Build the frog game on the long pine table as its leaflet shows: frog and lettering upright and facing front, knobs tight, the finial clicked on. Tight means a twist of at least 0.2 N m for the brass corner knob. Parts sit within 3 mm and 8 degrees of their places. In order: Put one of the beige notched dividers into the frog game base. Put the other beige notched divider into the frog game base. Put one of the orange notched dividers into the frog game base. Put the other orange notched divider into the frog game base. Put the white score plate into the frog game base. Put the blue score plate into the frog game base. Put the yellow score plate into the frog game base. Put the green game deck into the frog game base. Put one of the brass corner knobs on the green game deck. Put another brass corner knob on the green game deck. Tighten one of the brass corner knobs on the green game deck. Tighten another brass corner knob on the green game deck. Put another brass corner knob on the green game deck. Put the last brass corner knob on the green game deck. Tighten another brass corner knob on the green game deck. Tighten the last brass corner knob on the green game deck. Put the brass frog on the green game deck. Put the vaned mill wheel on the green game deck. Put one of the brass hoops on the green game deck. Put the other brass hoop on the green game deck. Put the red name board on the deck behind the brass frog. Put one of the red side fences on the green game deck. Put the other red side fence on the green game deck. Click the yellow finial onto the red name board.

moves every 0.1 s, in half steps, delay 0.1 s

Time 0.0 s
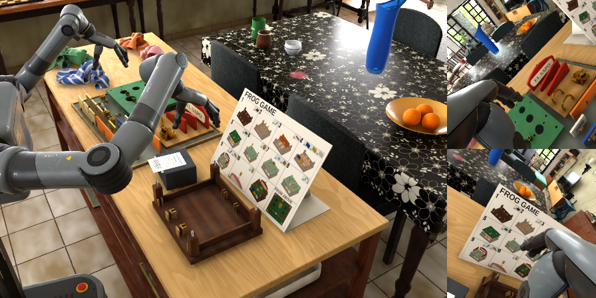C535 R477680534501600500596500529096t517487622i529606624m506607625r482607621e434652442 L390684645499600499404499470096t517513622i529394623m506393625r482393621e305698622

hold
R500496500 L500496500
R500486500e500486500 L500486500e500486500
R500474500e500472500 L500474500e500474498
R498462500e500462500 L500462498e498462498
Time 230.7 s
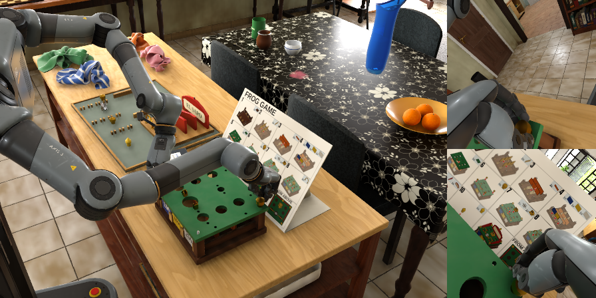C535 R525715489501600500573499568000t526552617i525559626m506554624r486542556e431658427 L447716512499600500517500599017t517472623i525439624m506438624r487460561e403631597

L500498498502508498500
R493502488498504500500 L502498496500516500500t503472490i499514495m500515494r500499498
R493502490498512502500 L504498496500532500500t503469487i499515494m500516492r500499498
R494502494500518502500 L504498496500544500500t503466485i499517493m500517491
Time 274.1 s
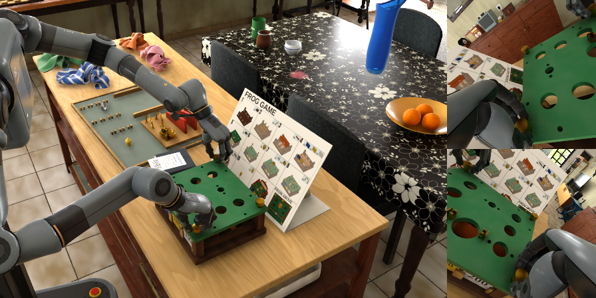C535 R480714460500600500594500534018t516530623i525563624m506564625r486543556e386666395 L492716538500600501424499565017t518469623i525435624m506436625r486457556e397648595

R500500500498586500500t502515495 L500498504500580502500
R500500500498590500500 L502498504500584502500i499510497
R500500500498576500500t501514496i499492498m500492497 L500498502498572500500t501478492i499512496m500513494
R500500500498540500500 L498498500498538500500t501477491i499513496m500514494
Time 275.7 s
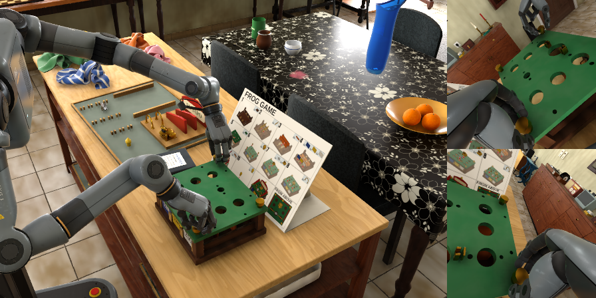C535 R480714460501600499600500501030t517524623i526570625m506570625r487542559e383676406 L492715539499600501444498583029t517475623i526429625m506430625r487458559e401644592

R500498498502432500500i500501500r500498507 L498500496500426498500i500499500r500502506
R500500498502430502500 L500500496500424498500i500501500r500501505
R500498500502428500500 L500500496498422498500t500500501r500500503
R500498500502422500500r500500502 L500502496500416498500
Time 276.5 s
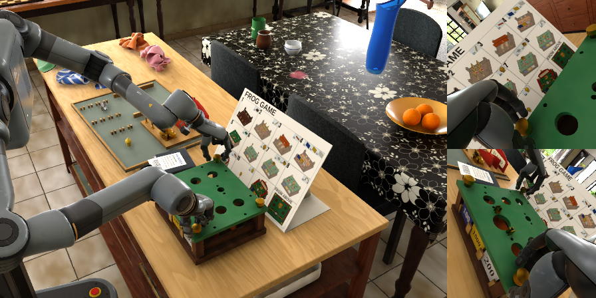C535 R480715459501600498541502591033t516523623i526571625m506571625r487540567e398651388 L492715537499600499403499474032t517477624i526429625m506429625r487460566e394659588

R502496502504400502500 L502502500502390500500
R502496502502400502500 L502500500502390502500e544488381
R502498500500398502500 L500500500502388502500
R502500500500398502500 L498500500504414502500e541456395
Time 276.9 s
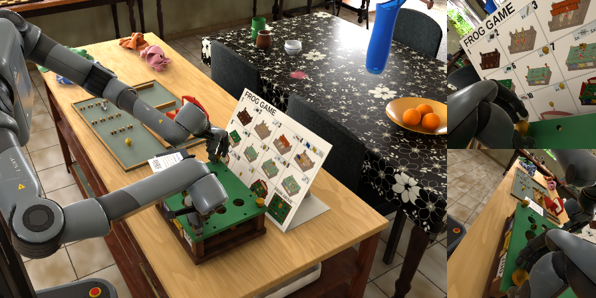C535 R480715459502600499458501591033t516523623i526571625m506571625r487540567e416651399 L493715538501600499464499407032t517477624i526429625m506429625r487460566e404659558

R502498502500400502500 L494502498502460504500
R500496504500422502500 L496500502502490502500
R498496504498462502500
hold
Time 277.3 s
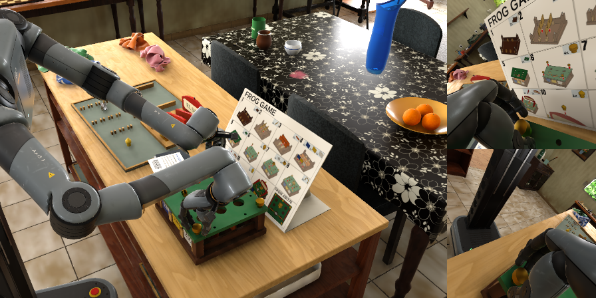C535 R481715459501600501418500557033t516523623i526571625m506571625r487540567e425651408 L493715538500600501481501402032t517477624i526429625m506429625r487460566e406655552

hold
hold
hold
hold
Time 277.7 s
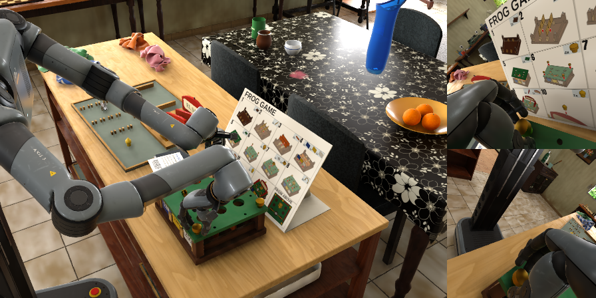C535 R480715459500600500417500555033t516523623i526571625m506571625r487540567e426651409 L493715537500600501481501402032t517477624i526429625m506429625r487460566e406655552

R500498504
hold
R500500500
hold
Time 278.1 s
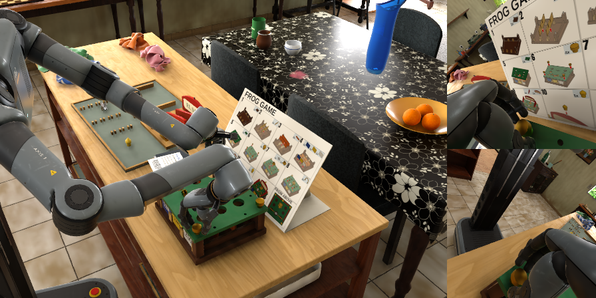C535 R480714459500600500417500556033t516523623i526571625m506571625r487540567e426651410 L493715538500600501481501402032t517477624i526429625m506429625r487460566e406655552

hold
Rt500502500i500497500m500497500 Lt500496500i500503500m500503500
Rt500504500i500495500m500495500 Lt500494500i499506500m500506500
Rt500504500i500495500m500495500
Rt500504500i500495500m500495500 L500500500t500495500i500505500m500505500
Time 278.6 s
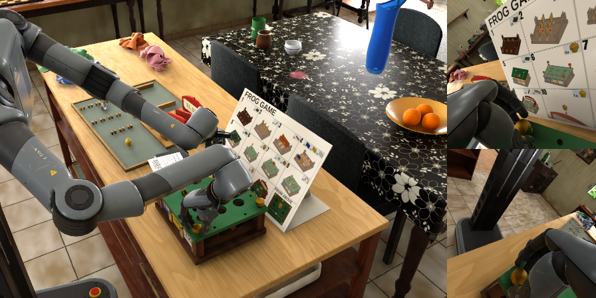C535 R481714460500600500417500556027t517525623i525568625m506568625r487540567e426651410 L493715538500600501481501402024t517473624i525433625m506433625r487460566e406655552

Rt500504500i500496500m500496500 Lt500492498i500503499m500503499
Lt502482494i499508497m500507496r500500497
Rt501504499i500497499m500497499 Lt502477491i499510496m500509495
Rt502517495i499491497m500491496r500500498 Lt502480493i499509497m500508496r500500497
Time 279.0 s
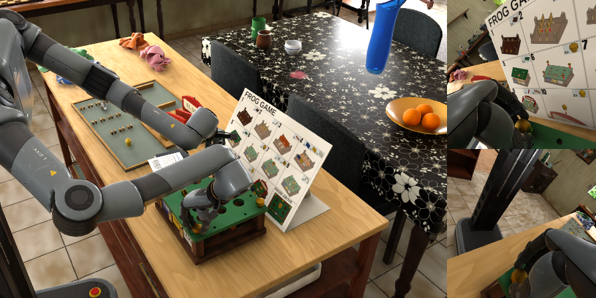C535 R480714459500600500417500556021t517528624i525565625m506565625r487540567e426651410 L493715537500600501481501402018t517470623i525436624m506436624r487460565e406655551

R500500500500506500500t503528489i499485494m500486493r500500497 L500498502500506500500t503476491i499511497m500510496r500500497
R500500500500542498500i499485495 L500498502500540500500t504472489i499513496m500512495r500500497
R498500500500582498500t503527490i499485495m500486494r500500497 L500498502500576500500r500500497
R498498502500602500500r500500497 L498498502500594500500i499514496m500513495r500500497e464524615
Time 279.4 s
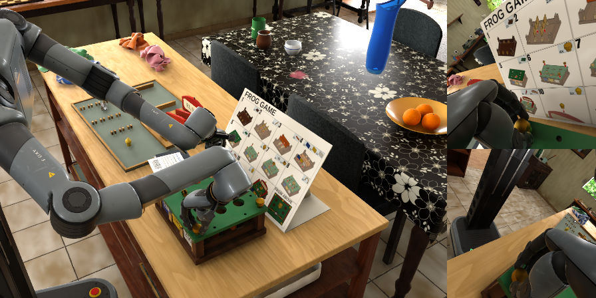C535 R481715459501600500431501573017t516530623i525563624m506563624r487540564e421651404 L493715537500600501461501408017t517470623i525437624m506436624r487460561e403660562

R498500502500608500500t504525491i499486496m500487495r500500497 L500498502498602500500t503474490i499513496m500512496
R498500502500610498500t504522492i499488496m500488495r500500497 L500498502498604500500t503476491i499511496m500510496r500499498
R498500502500612498500t503519494i499490497m500490496r500500497 L498498502500606500500t502479493i499509497m500508497e469480596
R498500502502606500500t503516495i499492497m500492497e423508463 L498498504500602500500t502483495i499507498m500506498r500499499
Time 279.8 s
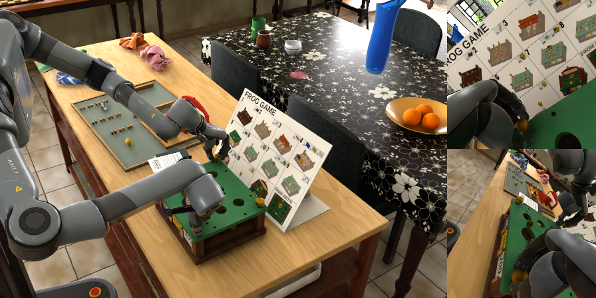C535 R480714459501600498507502600017t516530623i525563624m506563624r487540560e404650390 L492716537500600501408500461017t517470623i525437624m506437624r487459558e396659585

R498500502502598500500t502514496i499493498m500493498r500501498e425534485 L498498504498594500500t501485496i499507498m500505498r500499499
R498500502500596498500t502512497m500494498 L498498504498590500500t501487496i500506498r500499499
R498500504500592498500r500501499e436570525 L498498504500588500500t500488496m500505498r500499499
R498500504500590498500r500501499 L500500504500584500500t500489497r500499499
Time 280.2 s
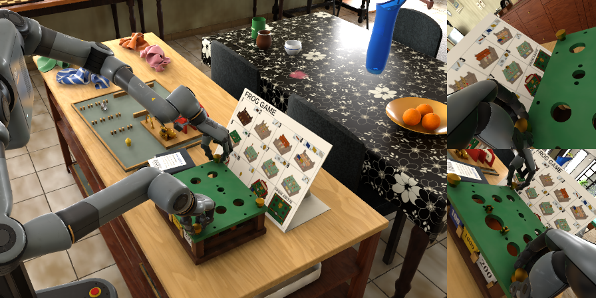C535 R480714460500600499566501575018t516529623i525563624m506564625r487541558e393656389 L492716538499600501403499523017t518470623i525436624m506436624r487458557e395652594

R498500502500584498500i499494498r500501499 L500500504498578502500t500485495i499509497m500507497
R500500502500580498500r500501499 L500498506498574502500t501479493i499512497m500510496
R500500502498580500500 L500498506500574500500t502476491i499513496m500511495
R500500502498582500500 L502498506500578500500t502475491i499514496m500512495
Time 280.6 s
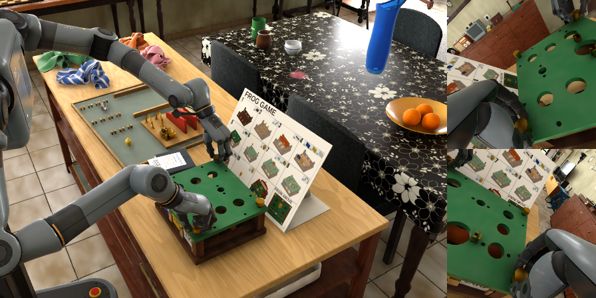C535 R480714460501600500599499513018t516529623i525564624m506564625r487542557e383676405 L492716538499600501438499579017t518469623i525435624m506436624r486457556e402642593

R500500504498586500500t502513496i499492498m500493497r500501500 L502498504500580500500t502477492
R500500504498566500500t502514496 L500498502498562500500t501478492i499513496m500511496
R498500502498530500500m500492497 Lt501480493m500510496
Rt503515496 L500498500500508500500t500482494i499510497m500509497
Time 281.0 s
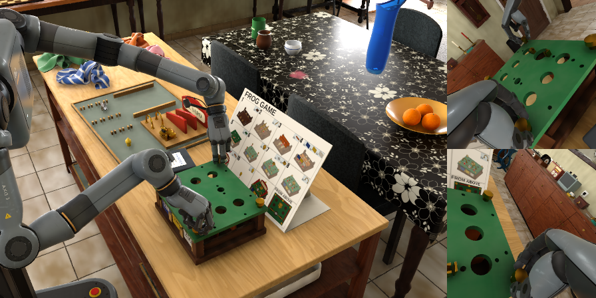C535 R480714460501600500592500461018t516529623i525563624m506563624r486543557e385683418 L492716538500600500483500599017t518469623i525435624m506436624r486457556e408642580

Lt500484495i499509497m500508497
Lt500486495m500507497
Rt502513496 Lt500487496
Li499508498m500506498
Rt501509498i500495499m500495499 L500498502500498500500t500490498i500506499m500505499
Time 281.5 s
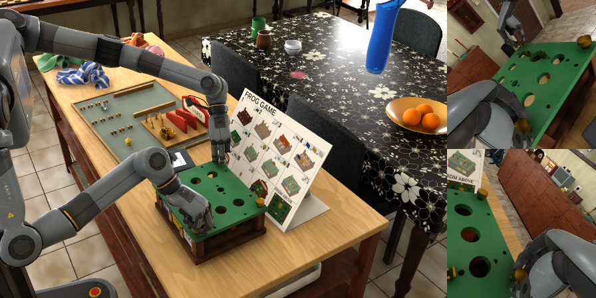C535 R480714460501600499592499460018t517530623i525563625m506564625r486543557e385683418 L492716538500600500485500599017t517470623i525436624m506436624r486457556e409642580

R498500502500496500500t500503500i500498500m500499500 L500498502500496500500t500497500i500502500m500501500
R498500502500492500500t500499500i500501500m500501500 L500498502500494500500t500501500i500499500m500499500
R498500502500490500500t500499500i500501500 L500500502500490500500
R500500502500484500500t500498499i500502499m500502499 L500500502500484500500t500502499i500498499m500498499
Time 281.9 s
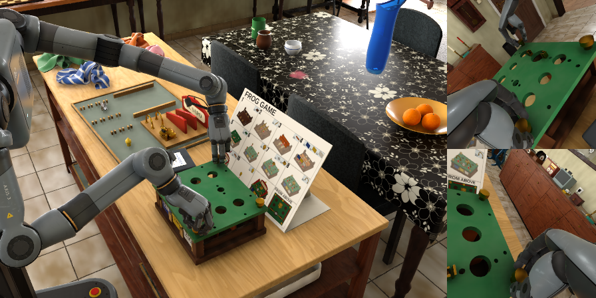C535 R480714460501600499593499464021t516529623i525565625m506565625r486543557e384683416 L492715538500600500481500598020t517471624i525434625m506434625r486457556e408642582

R500500502500468500500t500497500i500502500 L500500502500468500500t500502500i500498500m500498500
R498500500500452500500t500494500i501506500m500506500r500499502 L500500500500450500500t500506500i500495500m500495500r500501502
R498500498500440500500t500495500m500506500r500498505e496462438 L498500500500440500500i500495500r500501505e472490556
R498498496502434500500t500497500i500503500r500497507 L496500498500434500500r500500506
